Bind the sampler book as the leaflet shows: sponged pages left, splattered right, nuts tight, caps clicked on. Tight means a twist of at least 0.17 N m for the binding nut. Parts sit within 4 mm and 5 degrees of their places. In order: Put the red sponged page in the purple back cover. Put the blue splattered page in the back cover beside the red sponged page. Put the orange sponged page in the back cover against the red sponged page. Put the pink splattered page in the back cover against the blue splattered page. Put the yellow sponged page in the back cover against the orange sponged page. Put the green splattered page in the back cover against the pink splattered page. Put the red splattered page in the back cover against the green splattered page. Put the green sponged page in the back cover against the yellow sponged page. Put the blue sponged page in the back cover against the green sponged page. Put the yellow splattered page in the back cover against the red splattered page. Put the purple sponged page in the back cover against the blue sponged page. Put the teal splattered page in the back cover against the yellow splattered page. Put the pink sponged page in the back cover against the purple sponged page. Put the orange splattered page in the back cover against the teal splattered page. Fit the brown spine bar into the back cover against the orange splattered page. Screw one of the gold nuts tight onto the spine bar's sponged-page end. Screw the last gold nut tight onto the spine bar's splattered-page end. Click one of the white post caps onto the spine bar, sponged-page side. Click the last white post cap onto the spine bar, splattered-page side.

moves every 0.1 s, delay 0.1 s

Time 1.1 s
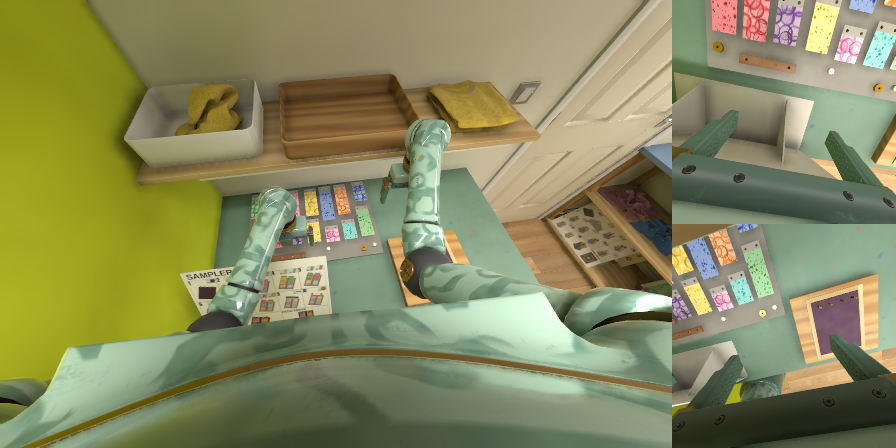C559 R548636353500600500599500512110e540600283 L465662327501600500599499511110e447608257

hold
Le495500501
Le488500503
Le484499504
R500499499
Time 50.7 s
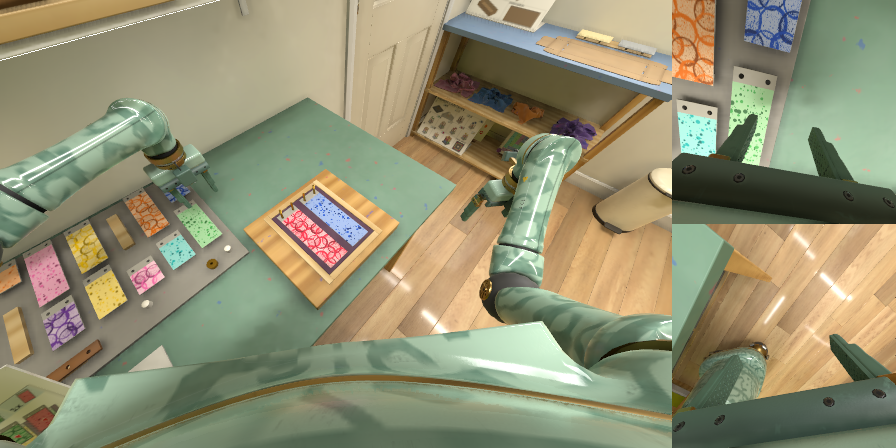C559 R602633336499600500599501511110e577604273 L408620342501600500570500571065e383560274

L447503502
L447503501
L447503501
L449503502
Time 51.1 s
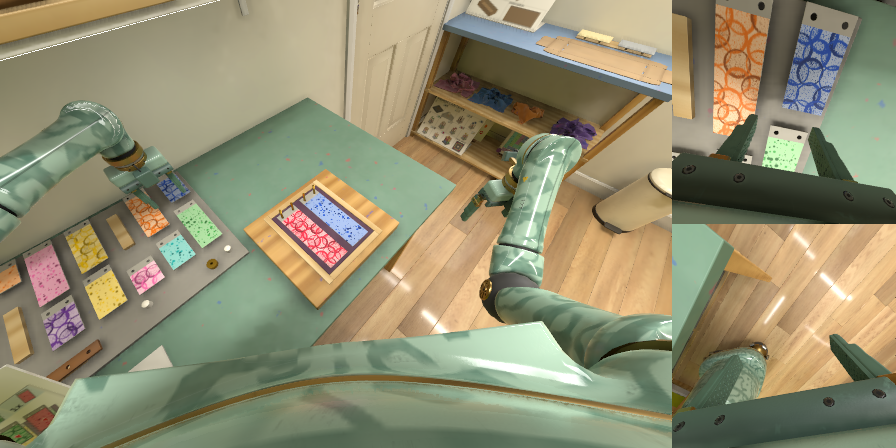C559 R602633336499600500599501511110e577604273 L384622343501600499570500571065e380559271

L453503502
L463502502
L476501501
L488500501
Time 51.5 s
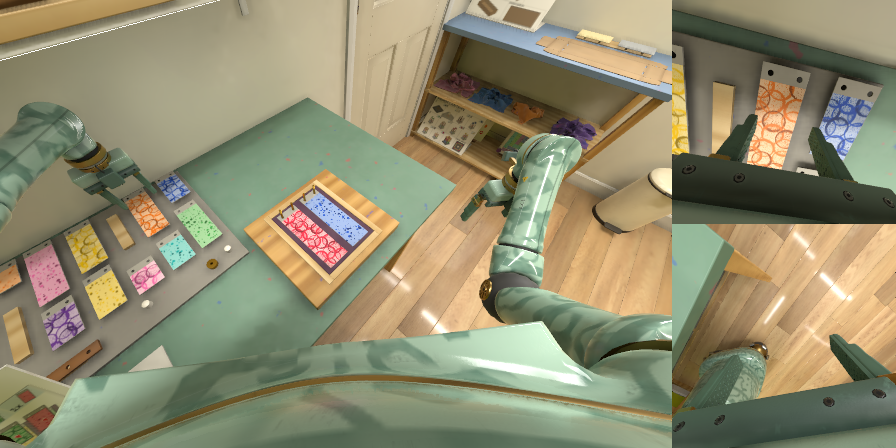C559 R602633336500600500599500511110e577604273 L364624344501600499570500571065e382558275

L495499501
hold
hold
L501503500
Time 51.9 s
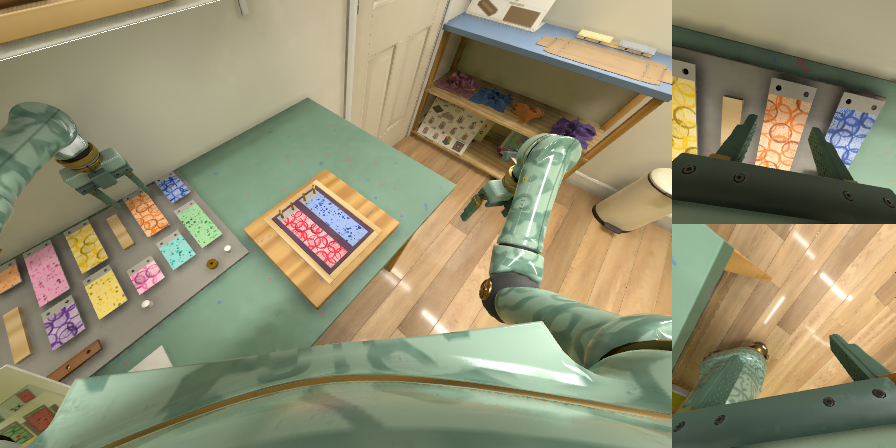C559 R602633336500600500599500511110e577604273 L361624344500600500570500571065e384558276

L501506499
L501508499
L501509500
L501508500
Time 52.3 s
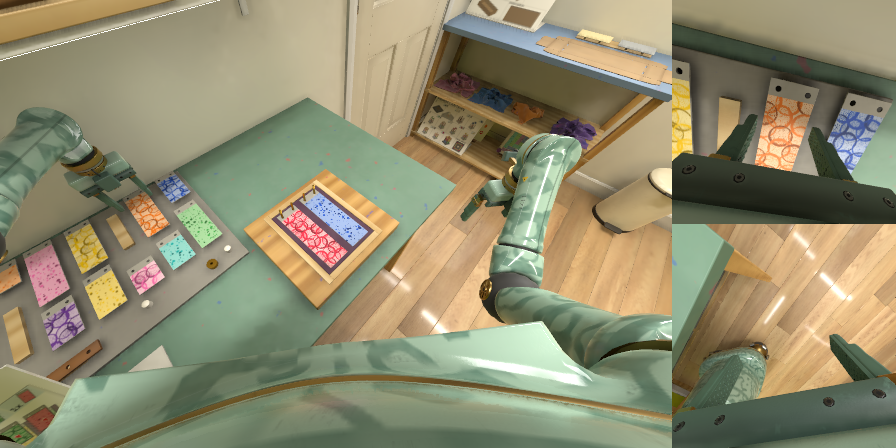C559 R602633336499600500599500511110e577604273 L361627344500600500570500571065e384559277

L500507499
L500506499
L501505500
hold
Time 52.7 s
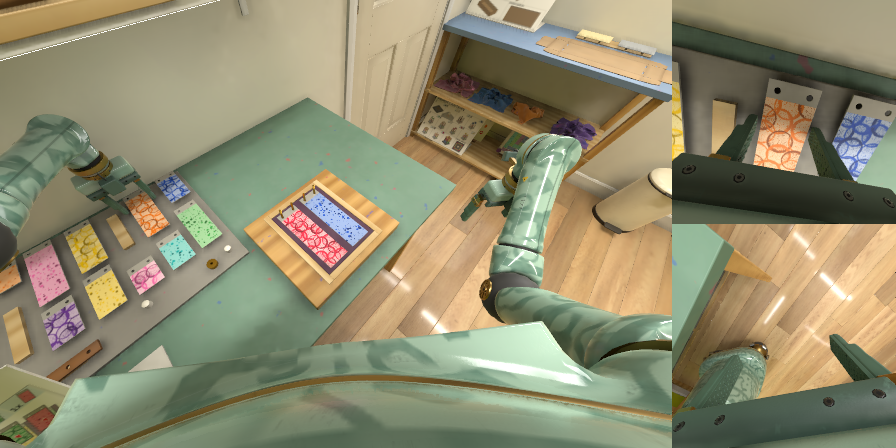C559 R602633336500600500599500511110e577604273 L361630344500600500570500571065e386560277

hold
hold
L500500499500500500460
L500500499500500500460
L500499500500500500460
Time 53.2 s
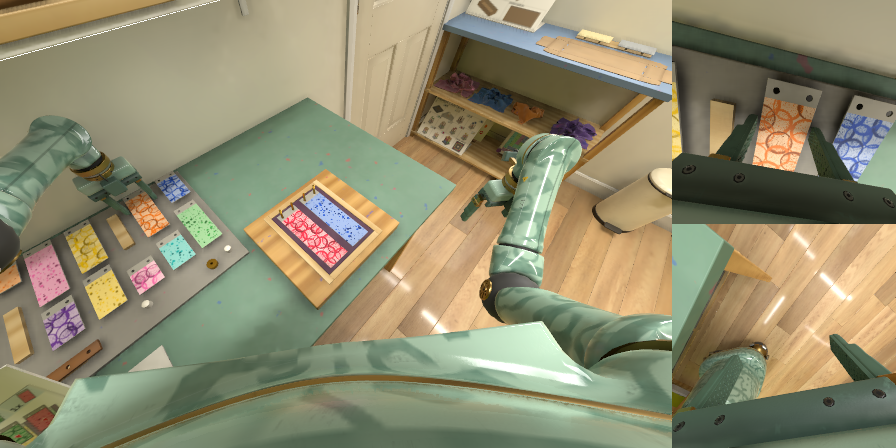C559 R602633336500600500599500511110e577604273 L361631344500600500570500571057e386560278

L500499500500500500490
L500496500500500500490
L500491499500500500490
L503483499
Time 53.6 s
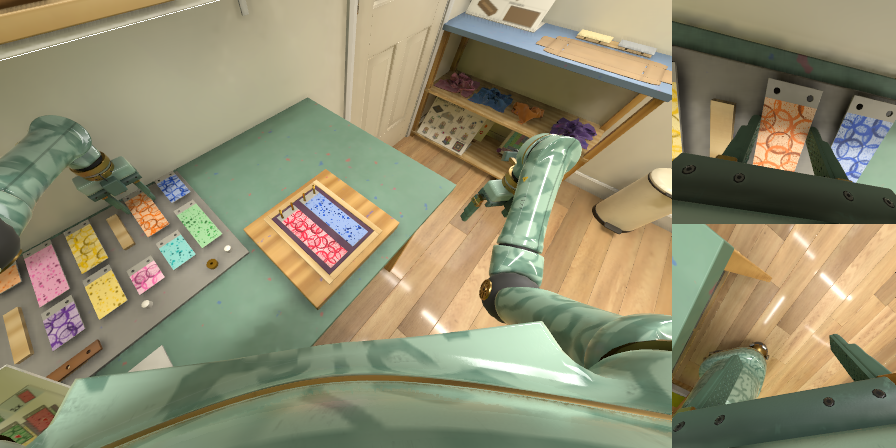C559 R602633336500600500599500511110e577604273 L361630344500600500570500571057e386560278

L507477498
L516478497500500500500
L528486495
L538491493
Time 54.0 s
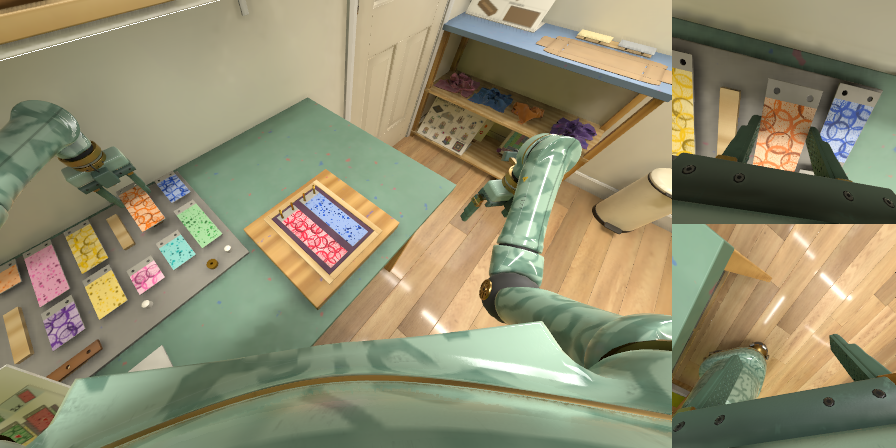C559 R602633336499600500599500511110e577604273 L365622344500600500570500571057e381558273

L546492492
L551491491
L552491491
L552491491
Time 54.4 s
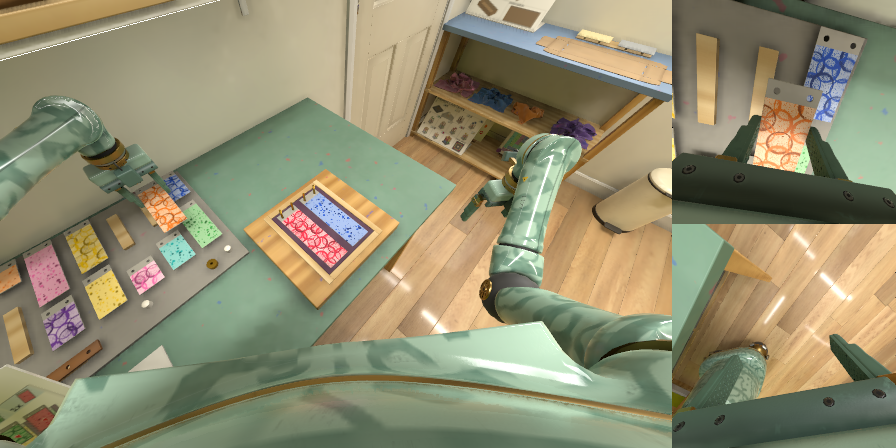C559 R602633336499600500599501511110e577604273 L381618341499600500570500571057e377558268

L553492491
L553494491
L553496492
L553498492
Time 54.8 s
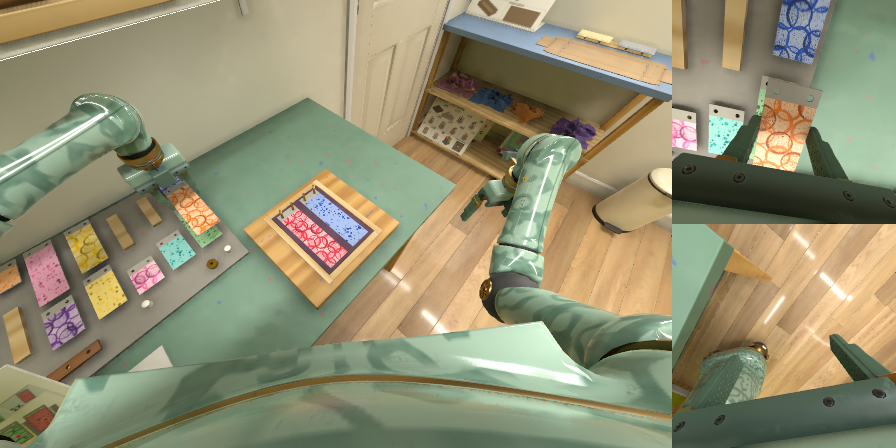C559 R602633336500600500599500511110e577604273 L406614336499600500570500571057e378558269

L553499491
L552499491
L552499491
L552500491
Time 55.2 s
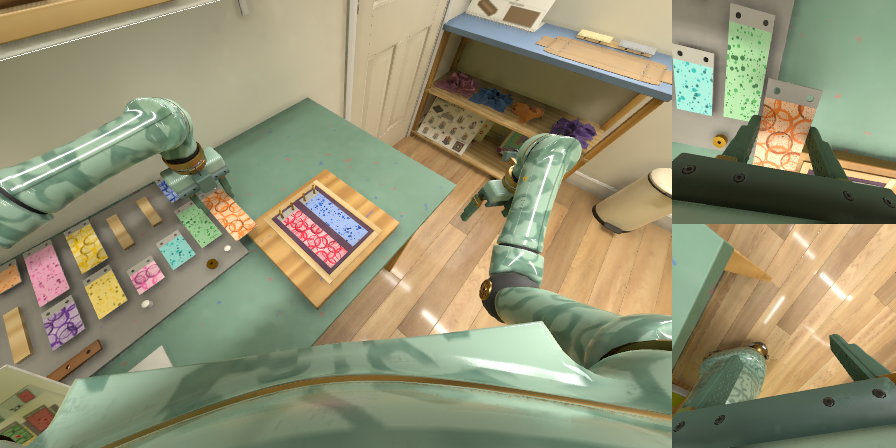C559 R602633336500600500599500511110e577604273 L430614333500600500570500571057e384559276

L552500491
L552500492
L552501491
L549502491
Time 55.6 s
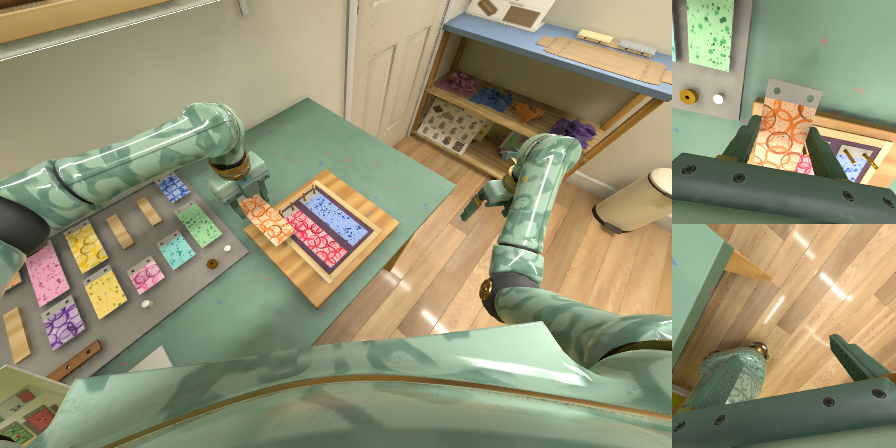C559 R602633336500600500599500511110e577604273 L453614329500600500570501571057e395560285

L545501493
L536501494
L524501495
L513500497
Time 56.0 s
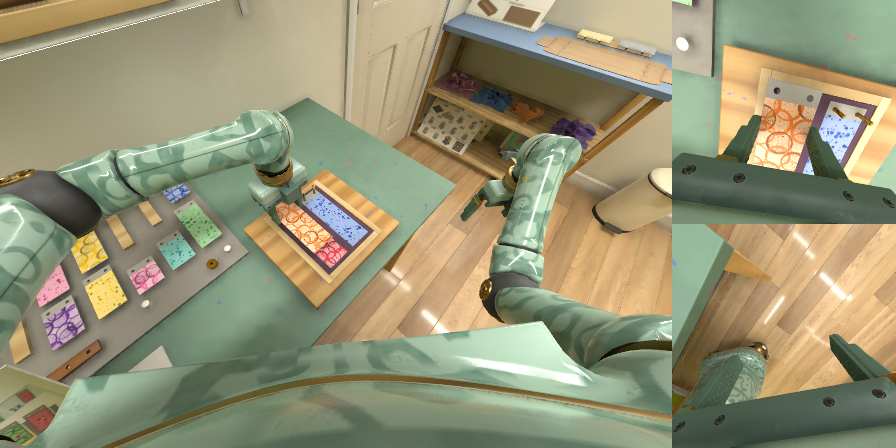C559 R602633336500600500599500511110e577604273 L472615325499600499570501571057e407560293

hold
hold
hold
hold
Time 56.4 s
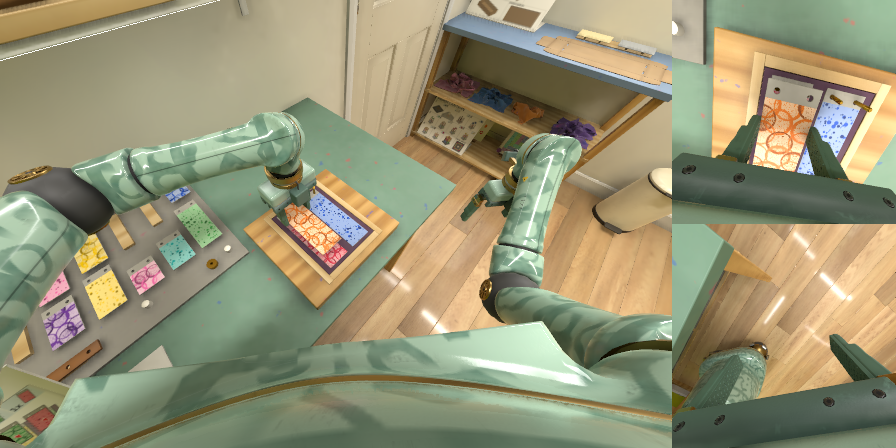C559 R602633336499600500599500511110e577604273 L475615325500600500570500571057e410560294

L500502499
L501505499
L501506499
L500506499
L500507500
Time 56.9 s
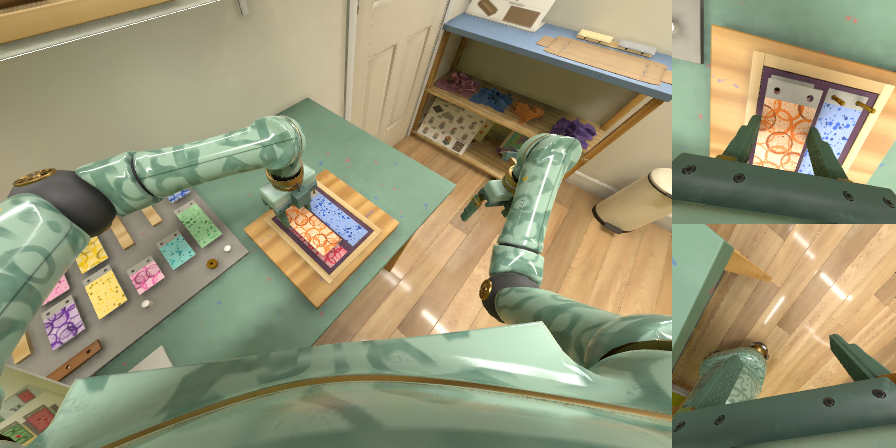C559 R602633336499600500599501511110e577604273 L475617325500600499570500571057e410561293

L500508500
L500509499
L500510499e501510496
L499510500
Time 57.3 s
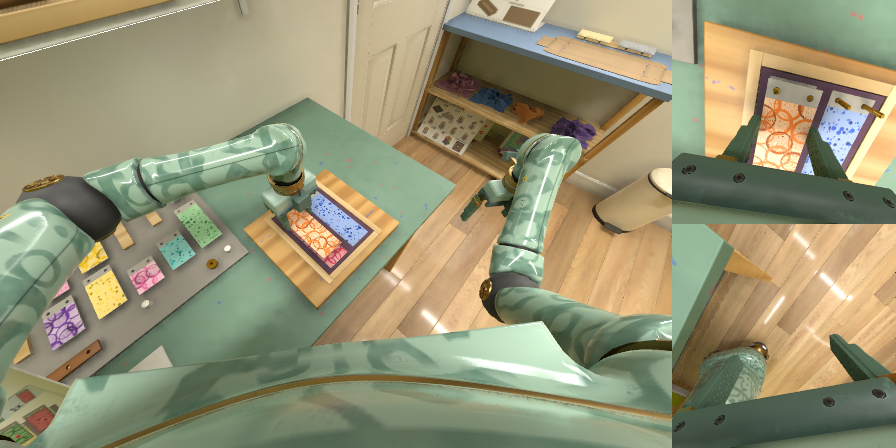C559 R602633336499600500599501511110e577604273 L475620325500600499570500571057e410564293

L500509500
L500505499
hold
hold
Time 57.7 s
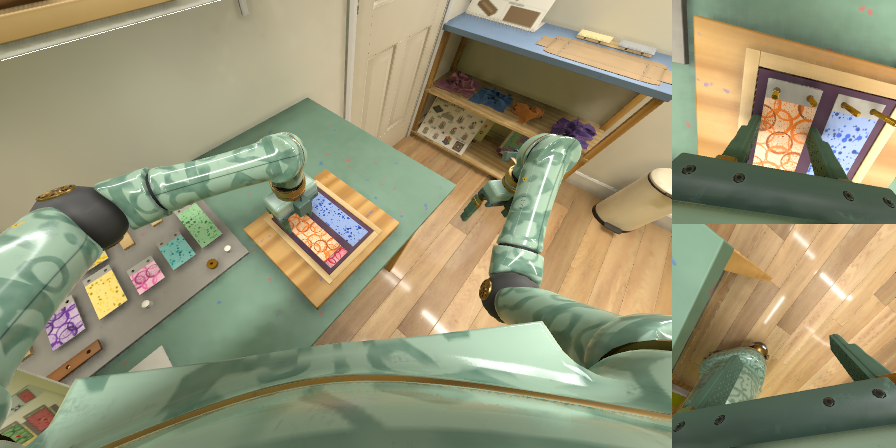C559 R602633336499600500599501511110e577604273 L475624325500600499570500571057e411567291

L500500500500500500510
L500500500500500500508
hold
hold
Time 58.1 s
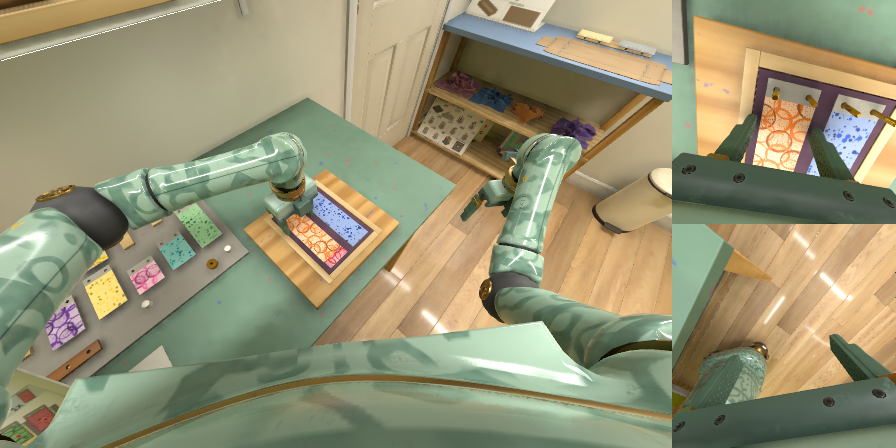C559 R602633336499600500599501511110e577604273 L475624325500600499570500571067e411567291

L500496499
L500490500
L496482499
L491476498
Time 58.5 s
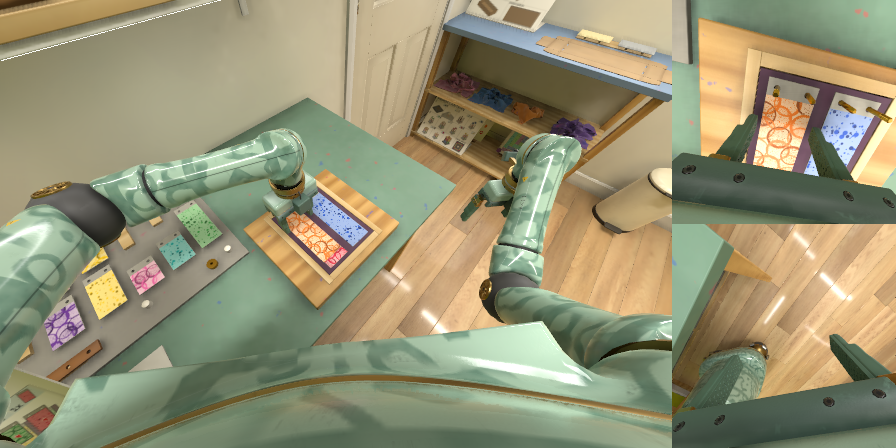C559 R602633336499600500599501511110e577604273 L475621325500600500570500571065e410566292

L480478497
L467488495
L457496493
L451500491e462501474
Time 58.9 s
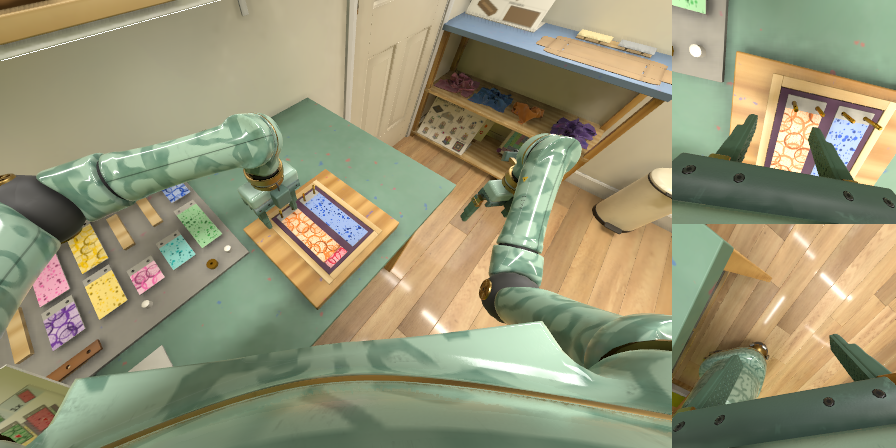C559 R602633336499600500599501511110e577604273 L464614323500600500570500571065e402560290

L447502491e462502470
L446503491e464499468
L447503491e467497467
L447504491
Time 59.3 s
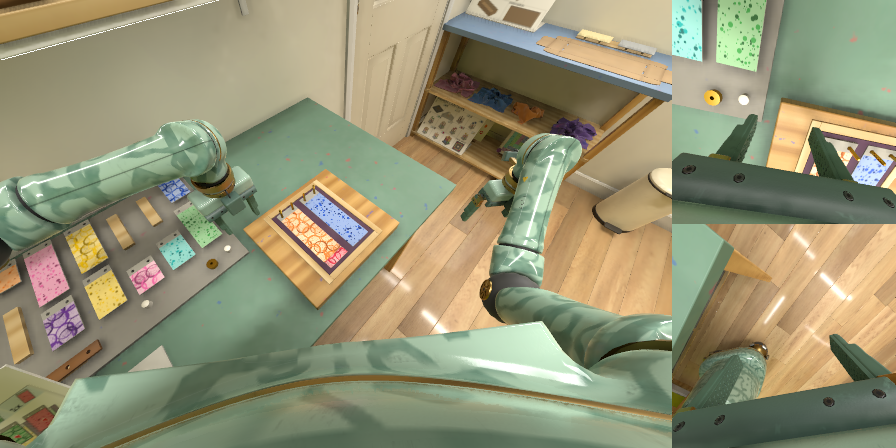C559 R602633336499600500599501512110e577604273 L441615320500600500570500571065e385560277

L447505492
L447506492
L448505491
L447504491
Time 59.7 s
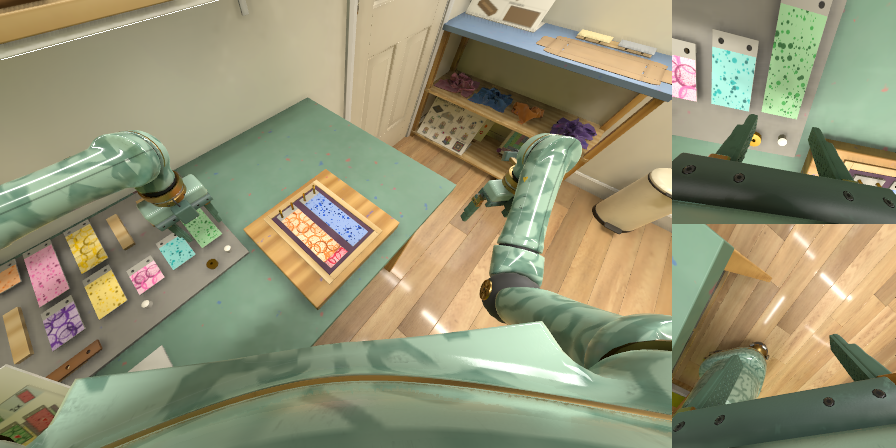C559 R602633336499600500599501511110e577604273 L418618316500600500570500571065e373557262

L446504491
L447503491
L447502492
L447503491
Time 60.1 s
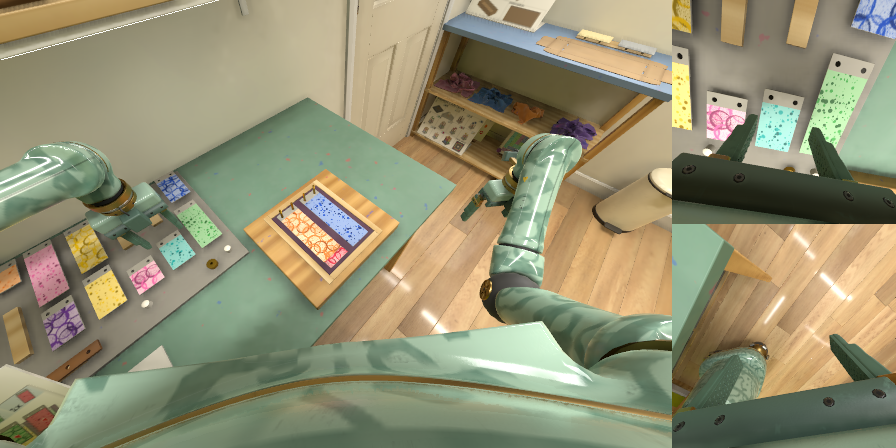C559 R602633336499600500599501511110e577604273 L394619313500600500570500571065e366553248

L447503491
L447503491
L447502492
L447502492
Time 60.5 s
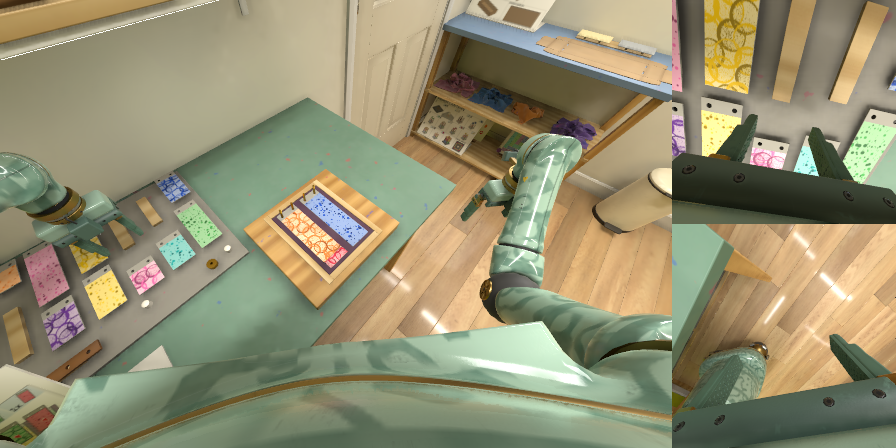C559 R602633336499600500599501511110e577604273 L371621309501600500570500571065e363549239

L448502491
L447503491
L447503492
L447503492
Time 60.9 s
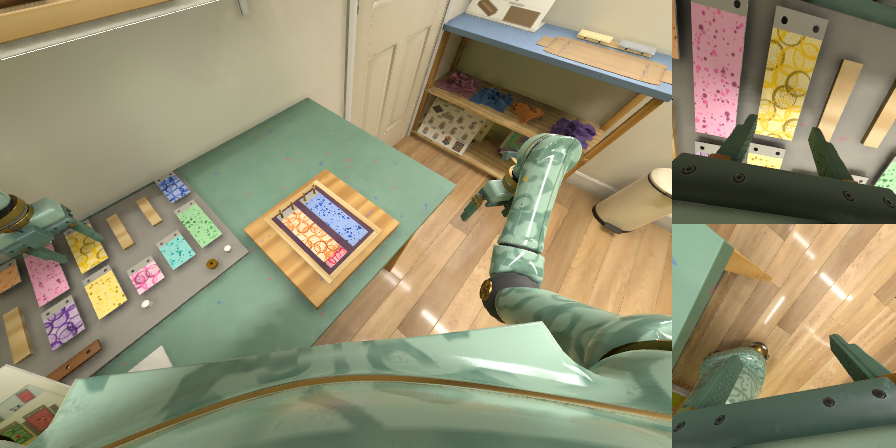C559 R602633336499600500599501511110e577604273 L347622305501600500570500571065e362548237

L449502492
L453502493
L463502495
L476501496
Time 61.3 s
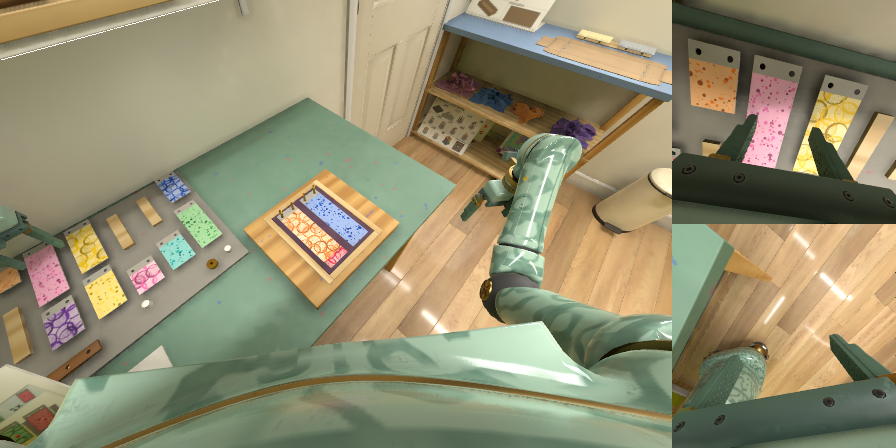C559 R602633336500600500599500511110e577604273 L326623302501600500570499571065e364551242

L487500498
hold
L499500500
hold
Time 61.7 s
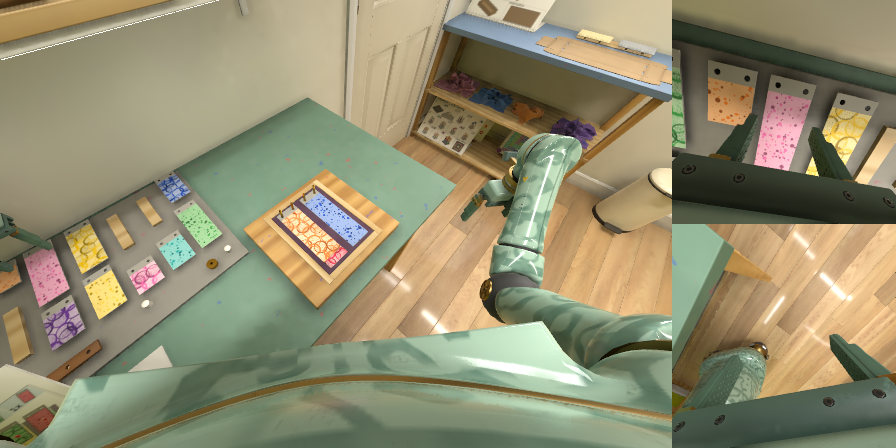C559 R602633336500600500599500511110e577604273 L321624301501600500570500571065e365553246

hold
L500503500
L500506500
L500509500
L500510500
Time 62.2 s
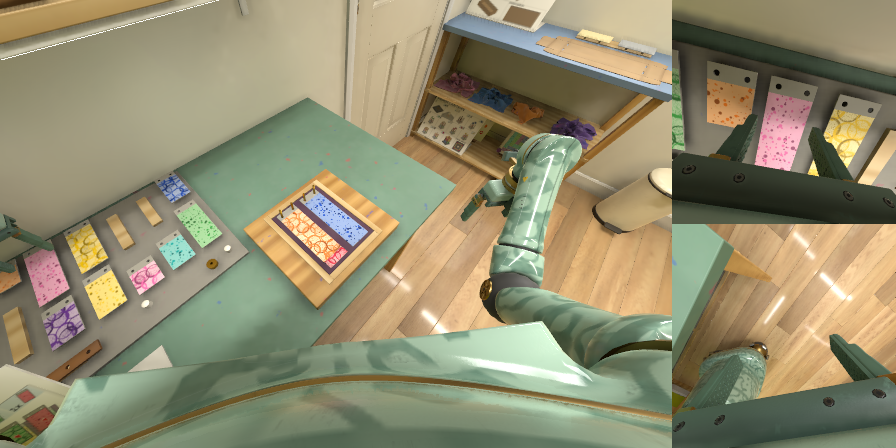C559 R602633336500600500599500511110e577604273 L320625301500600500570500571065e366553247

L499508500
L499506500
L500506500
L501506500
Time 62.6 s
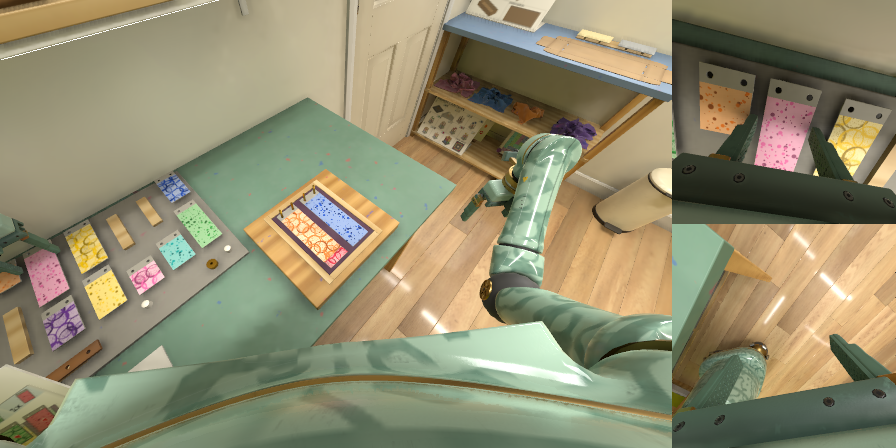C559 R602633336499600500599500511110e577604273 L320629301500600500570500571065e367555249

hold
hold
hold
L500500499500500500460
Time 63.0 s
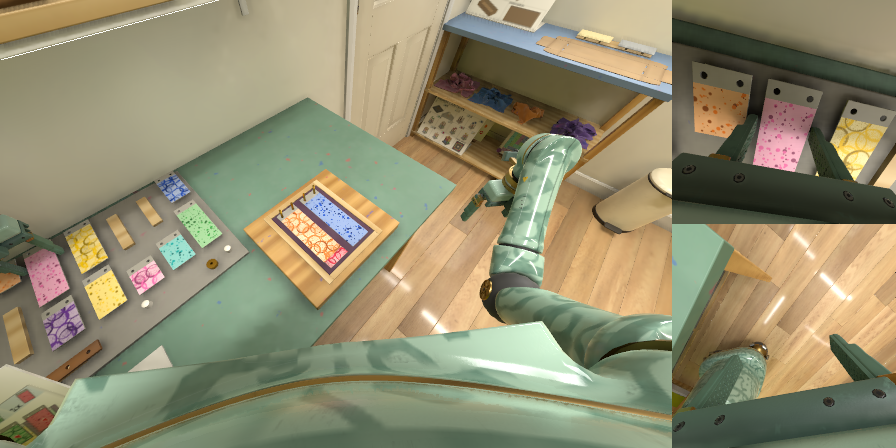C559 R602633336500600500599500511110e577604273 L320631302500600500570500571065e367556250

L500500499500500500460
L500499500500500500460
L500499500500500500490
L500496500500500500490
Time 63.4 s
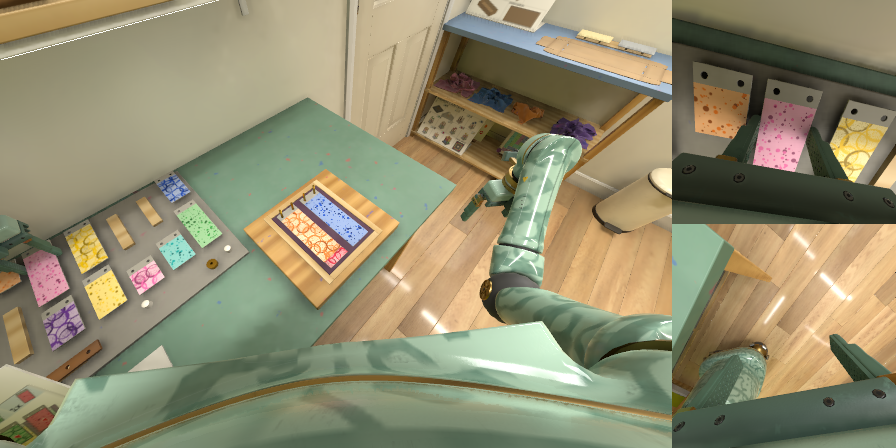C559 R602633336500600500599500511110e577604273 L320631302500600500570500571057e367556250

L500490500500500500490
L504482501
L511477504
L523479510
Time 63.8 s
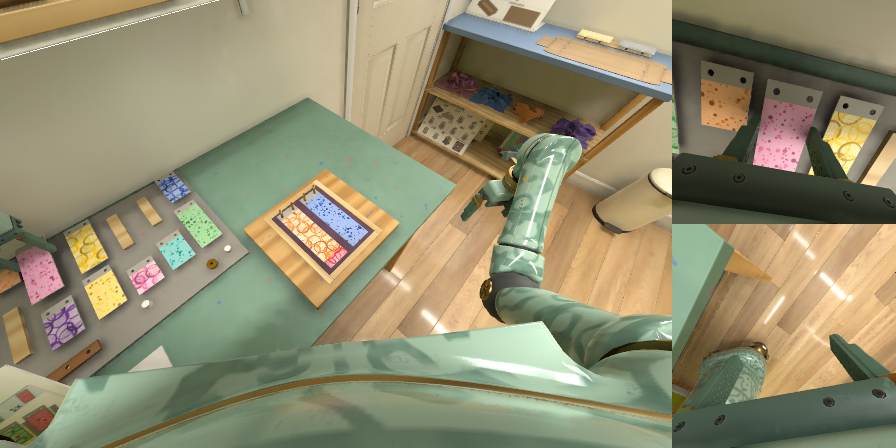C559 R602633336500600500599500511110e577604273 L322625302500600500570500571057e366554247

L536486516
L546492520
L550494521
L552494522e501496503
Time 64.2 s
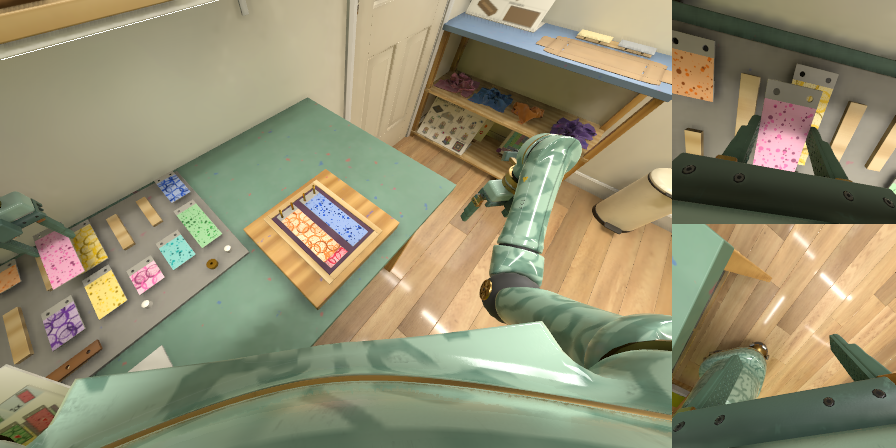C559 R602633336500600500599500511110e577604273 L338620309499600500570501571057e364551243

L552493521
L552493520
L553493520
L553493519500500500500
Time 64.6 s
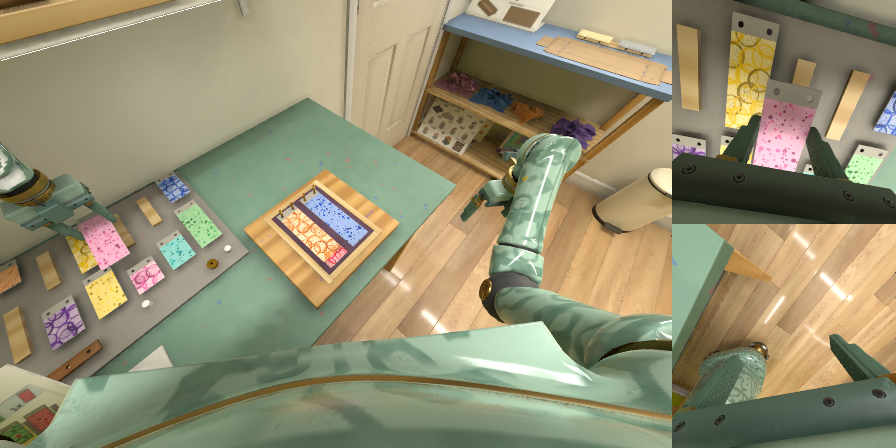C559 R602633336499600500599500511110e577604273 L361617318500600500570500571057e365550246

L553494518
L553495517
L553496516
L554497515
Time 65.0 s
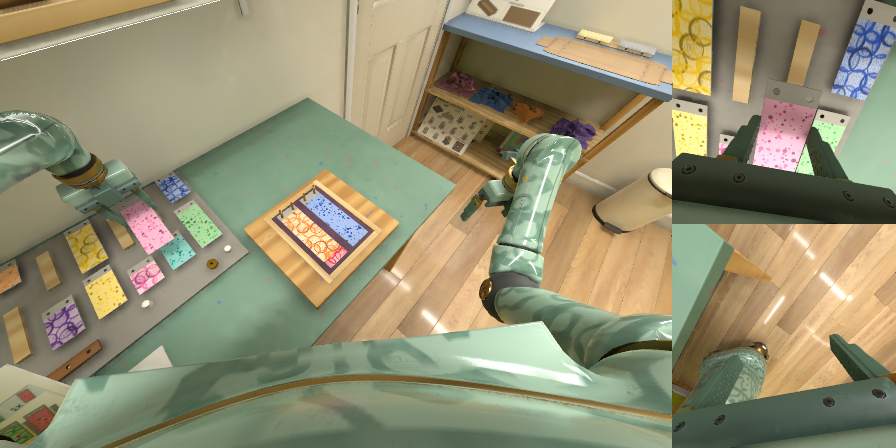C559 R602633336500600500599500511110e577604273 L384614326499600500570501571057e368553254

L553498514
L554499512
L554499512
L554500511
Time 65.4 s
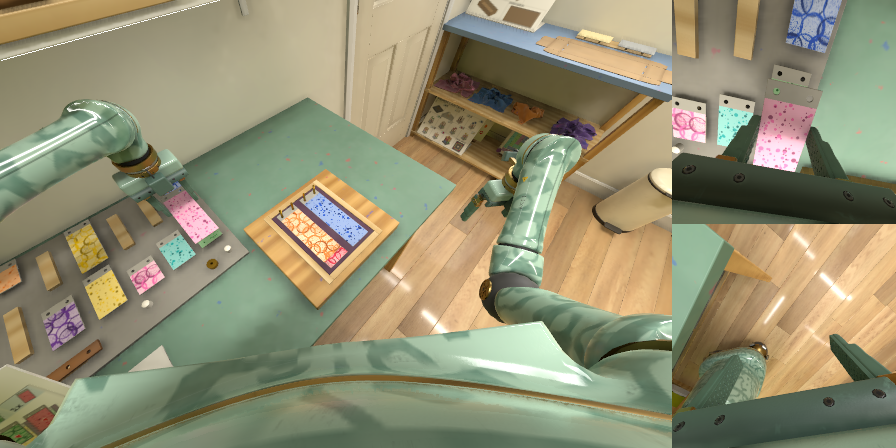C559 R602633336500600500599500511110e577604273 L408614332499600500570501571057e374555265

L555499510
L554499509
L554499508
L555500507
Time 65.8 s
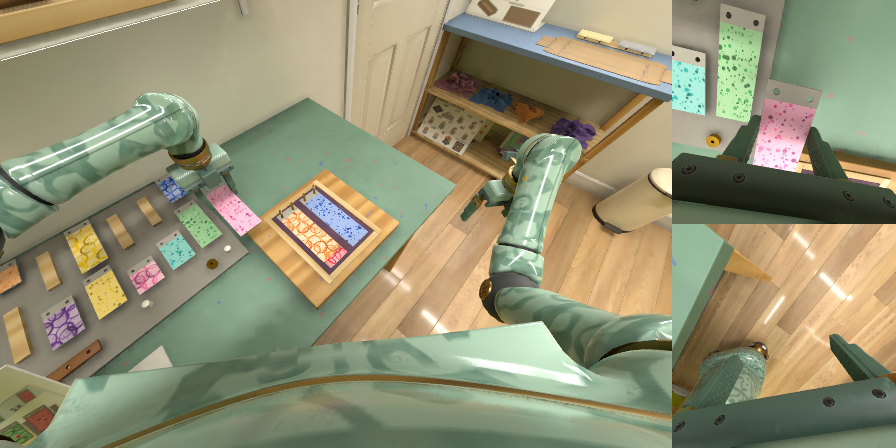C559 R602633336500600500599500511110e577604273 L431614336499600499570501571057e385557278

L555500506501500499500
L555500505
L555500504
L555501503
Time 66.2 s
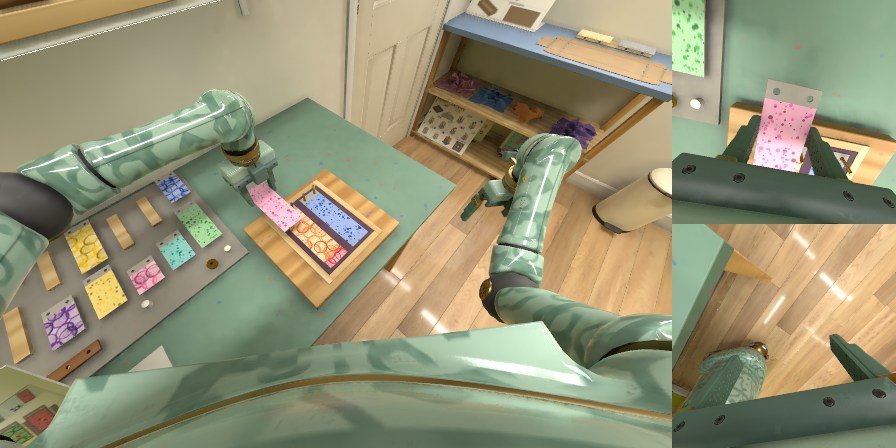C559 R602633336500600500599500511110e577604273 L456614339500600500570500571057e399558289

L555501503
L553501502
L549500502
L539500501
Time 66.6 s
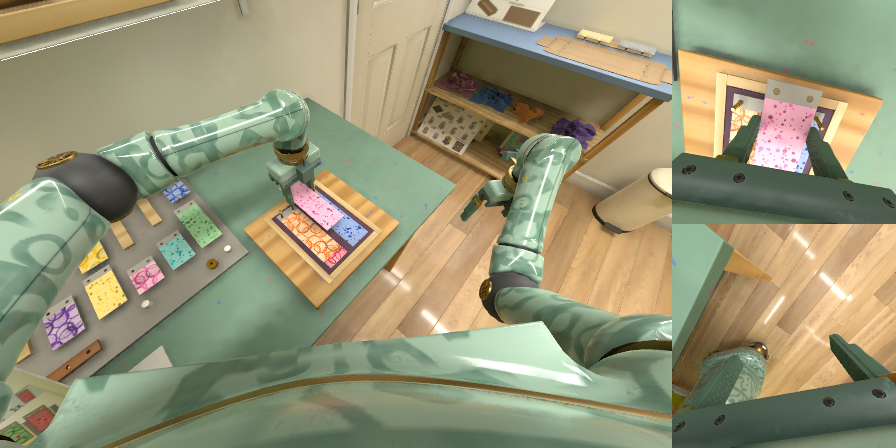C559 R602633336500600500599500511110e577604273 L477615340500600499570501571057e418558297

L527501500
L514500500
L505500500
hold
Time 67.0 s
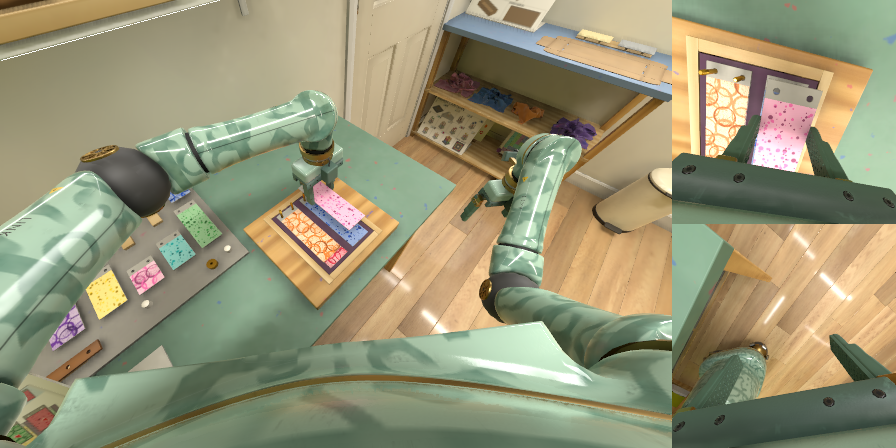C559 R602633336500600500599500511110e577604273 L490615340500600500570500571057e429557300

hold
hold
L499500498
L498500496
L497501496e497505498
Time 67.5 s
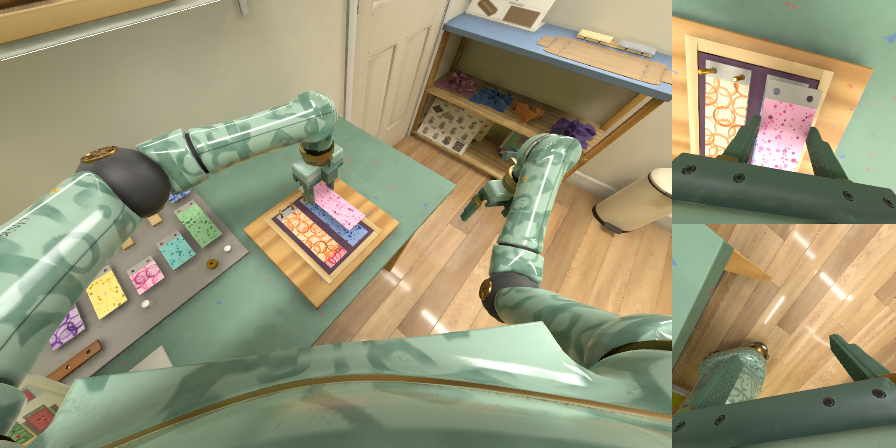C559 R602633336499600500599501511110e577604273 L490615340500600500570500571057e429558300

L497502497
L498503498
L499504499
L500505499
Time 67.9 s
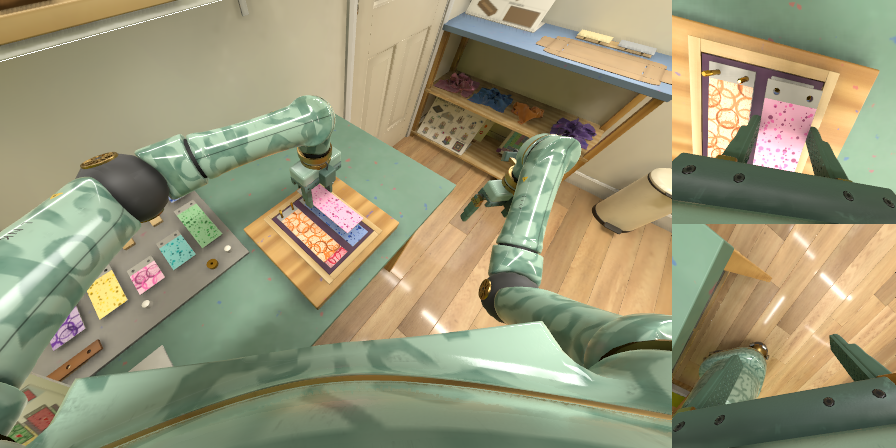C559 R602633336499600500599501511110e577604273 L489617339500600500570500571057e428559299

L501506499
L500507499
L500508500
L500510500
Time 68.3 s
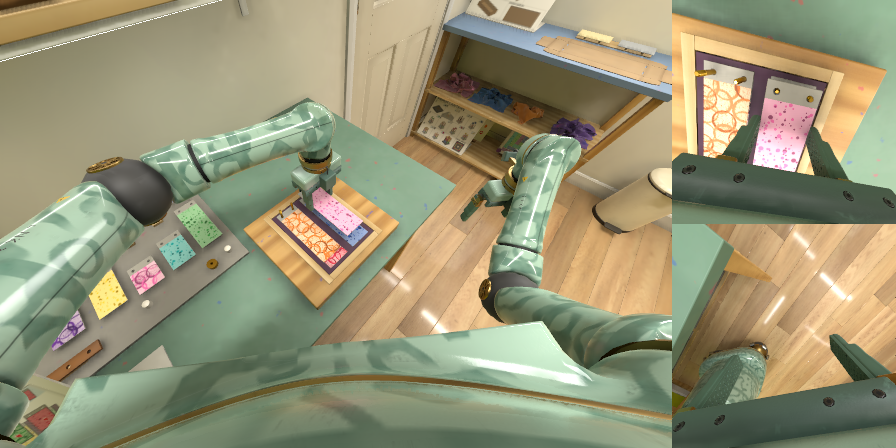C559 R602633336499600500599501511110e577604273 L489620339500600500570500571057e428561298

L500511499
L499509499
L500505500
L500502500
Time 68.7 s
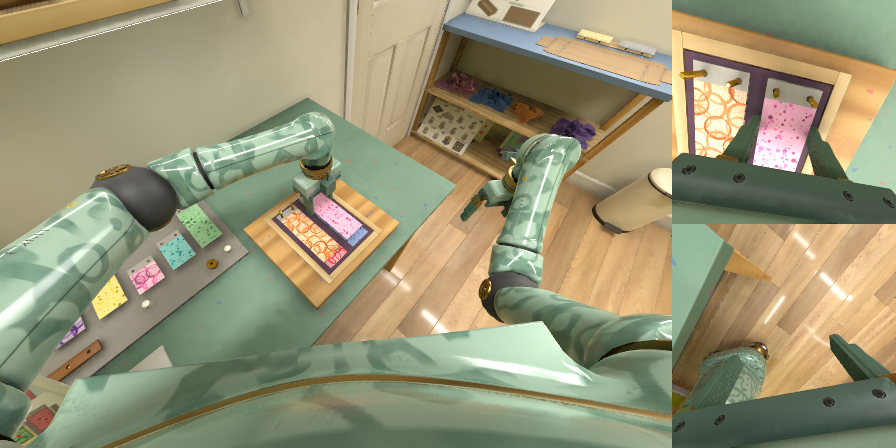C559 R602633336499600500599501511110e577604273 L489624339500600500570500571057e429564298

hold
hold
L499500499500500500510
L500500499500500500508
L500499500
